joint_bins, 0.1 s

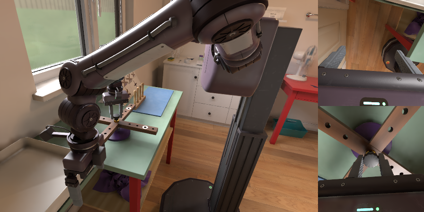R joints 90 -2 -110 65 -71 8 33, 515 40 106, 0 0 -100, 81 58 0, 32. L joints -37 118 9 100 -55 16 117, 424 464 155, 0 0 -100, 0 -100 0, 110. Torso joints 769. Base. Camera 212 782 568, 11 -89 -45, -98 -16 7

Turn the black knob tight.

127 128 129 127 127 127 169 52 127 128 128 128 129 128 128 255 129 128 128 128
